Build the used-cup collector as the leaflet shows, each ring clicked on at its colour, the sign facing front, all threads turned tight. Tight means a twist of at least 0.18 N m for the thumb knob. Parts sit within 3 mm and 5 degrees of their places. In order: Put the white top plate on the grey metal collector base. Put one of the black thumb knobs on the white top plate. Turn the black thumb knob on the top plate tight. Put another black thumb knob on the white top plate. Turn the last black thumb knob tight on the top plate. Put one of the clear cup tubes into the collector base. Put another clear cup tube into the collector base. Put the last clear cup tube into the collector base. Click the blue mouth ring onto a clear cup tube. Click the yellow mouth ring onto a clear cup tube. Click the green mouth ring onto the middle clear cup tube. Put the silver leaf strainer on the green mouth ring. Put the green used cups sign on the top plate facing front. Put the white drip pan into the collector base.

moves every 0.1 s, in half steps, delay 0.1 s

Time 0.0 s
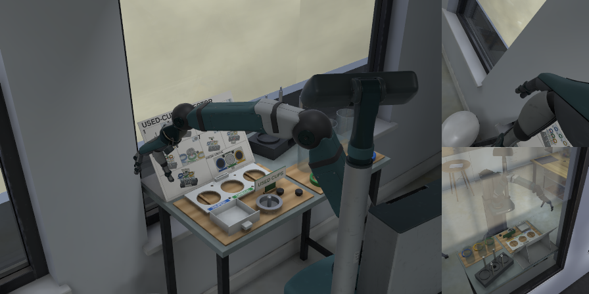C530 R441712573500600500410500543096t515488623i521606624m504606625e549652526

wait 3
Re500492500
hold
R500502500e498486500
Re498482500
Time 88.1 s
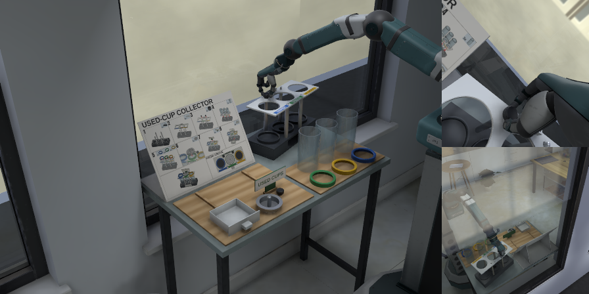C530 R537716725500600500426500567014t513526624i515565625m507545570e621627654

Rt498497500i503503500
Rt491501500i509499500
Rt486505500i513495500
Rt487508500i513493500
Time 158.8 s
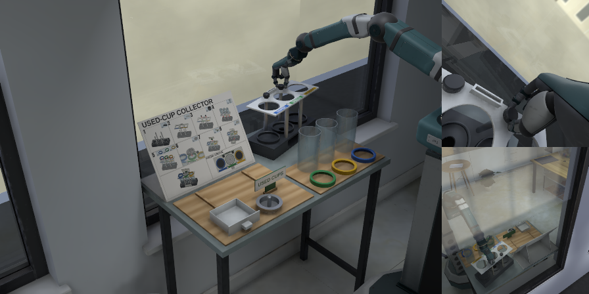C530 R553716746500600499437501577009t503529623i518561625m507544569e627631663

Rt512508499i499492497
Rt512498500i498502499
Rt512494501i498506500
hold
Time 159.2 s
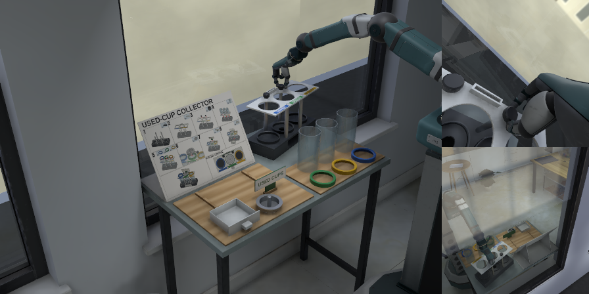C530 R554716746500600499437501577014t511525624i515564625m507545569e627631663

hold
hold
hold
hold
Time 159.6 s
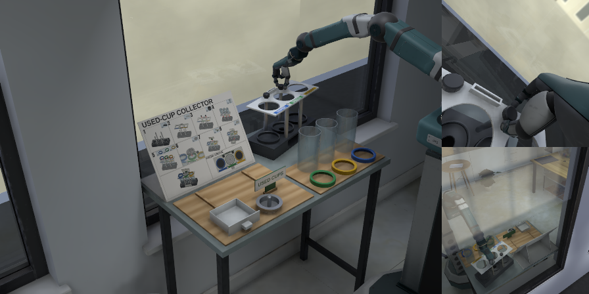C530 R554716747500600499437501578018t515523624i515567625m507544569e628631663

Rt500501500i500502500m500499504
hold
Rt500499500i500504500m500499504
hold
hold
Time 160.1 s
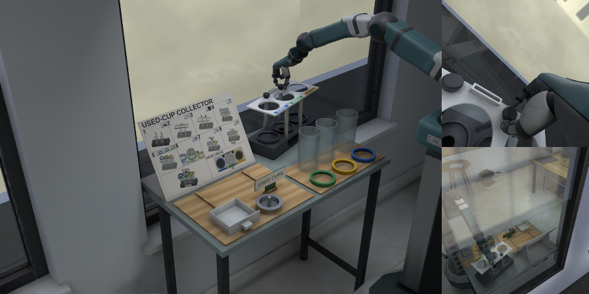C530 R554716747500600499437501578019t515523624i515570625m507543573e628631663

R500502500
hold
hold
R500500500
R500502500
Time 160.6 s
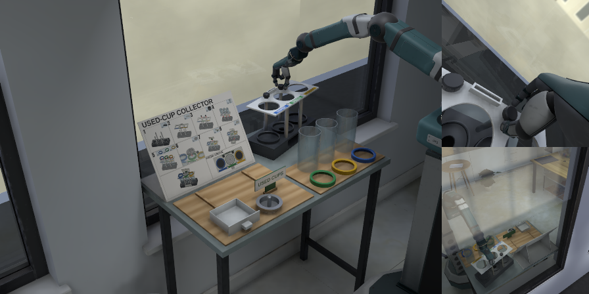C530 R554716747500600499437501578020t515522624i515571625m507543574e628631663

hold
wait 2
R500502500
hold
hold
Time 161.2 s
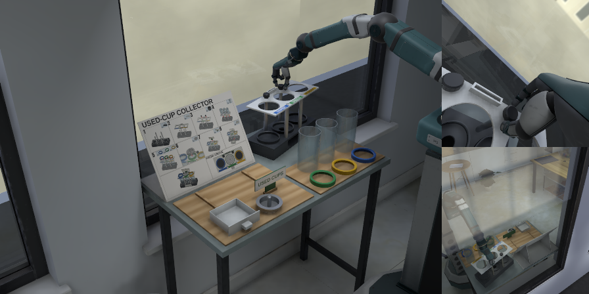C530 R554717747500600499437501578020t515522624i515571625m507543574e627632663

R502500500
R502502500
hold
hold
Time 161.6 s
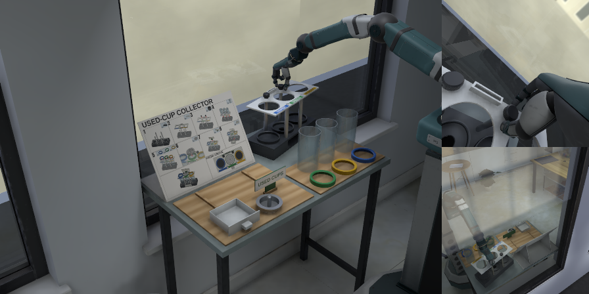C530 R554717747500600499437501578020t515522624i515571625m507543574e628632663

R500498498
hold
R500496500
R500496500
R500496500
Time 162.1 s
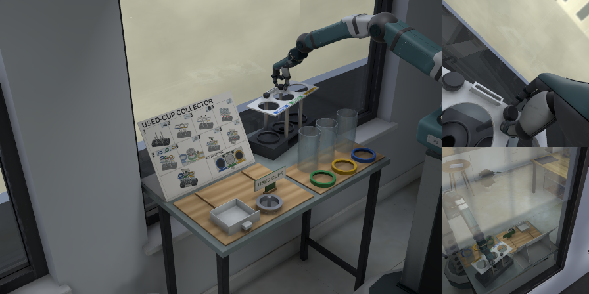C530 R554716747500600499437501578020t515522624i515571625m507543574e628631663

R500496500
hold
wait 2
Rt500505500i500495500
hold
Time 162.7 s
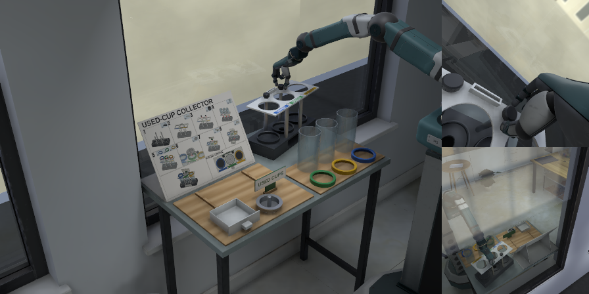C530 R554716747500600499437501578020t515522624i515571625m507543574e628631663

Ri500495500
Rt500499500i500495500
Ri500495500
Ri500495500
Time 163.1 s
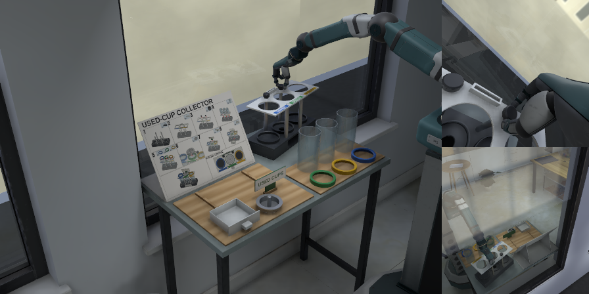C530 R554716747500600499437501578014t515525624i515565626m507543574e628631663

Rt500503500i500497499
Rt501510498i501491497m500500498
Rt501515496i502486495m500500497
Rt502515496i503485495m500500497
Rt502515496i503485495m500500497
Rm500500497
Rt501515496m500500497
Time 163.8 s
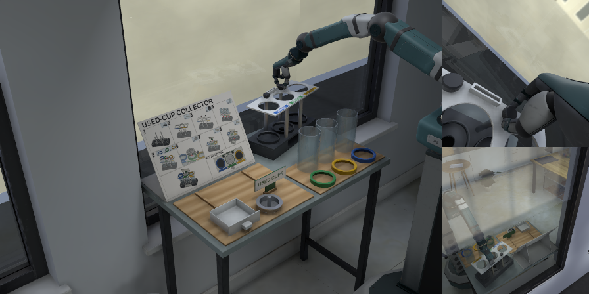C530 R554716747500600499437501578011t515527624i516563625m507543569e628631663

Rm500500497
hold
Rm500500497
hold
hold
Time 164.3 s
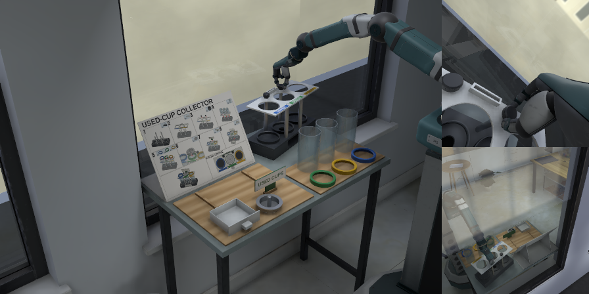C530 R554716747500600499437501578011t515527624i516563625m507543566e628631663

Rm500501498
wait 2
Rt501508499i501492498
Rt501500500i500499500m500499501
Rt500498500i500502500
Rt500496500i500504500
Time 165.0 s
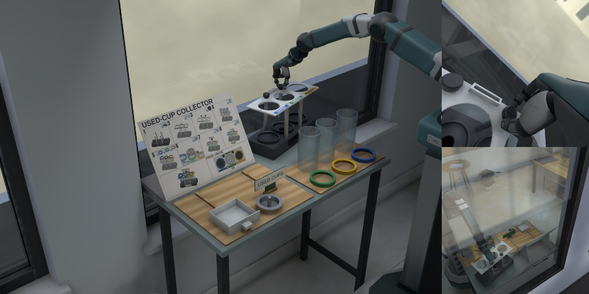C530 R554716747500600499437501578013t516526624i516564626m507544564e628631663

Rt500494500i500508500m500500503
Ri500508500m500500506
Rt500499500i499505500m499500506
Rm499500506
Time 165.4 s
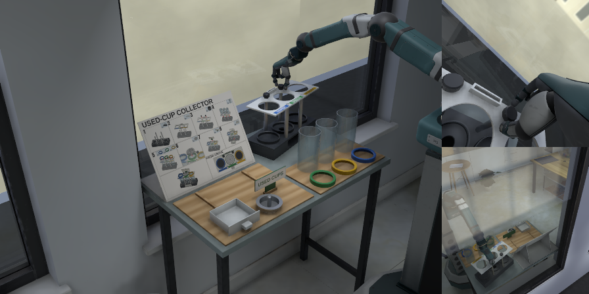C530 R554716747500600499437501578023t515520624i516572626m507543569e628631663

Rm500500504
Rm500500502
Rm500500502
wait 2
R500484500t500488500i500511500
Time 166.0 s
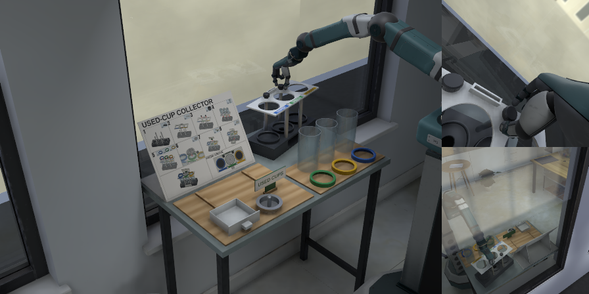C530 R554716747500600499437501578021t515521624i515573626m506543574e628631663

R502468500t500476500i500523500
R505466495t500472500i500530498
R508470487t500478499
R517466467500498500500t500488498i500511498
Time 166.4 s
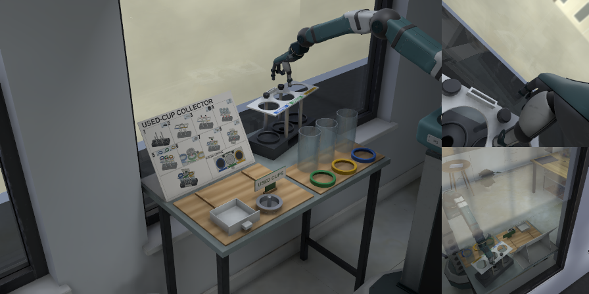C530 R555709745500600499437501578065t515493624i515603624m506543574e629626662

R526460445
R529464423500496500500
R528476407500492500500
R525492397500490498500
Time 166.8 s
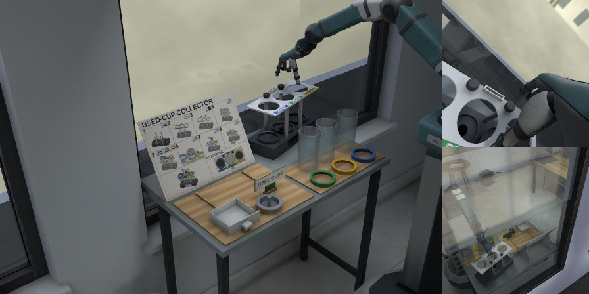C530 R560703732500600500435500576072t515488623i515606624m506543574e633613655

R522504393498490498500
R521514396498490498500
R518522394500490500500
R516528394500488500500
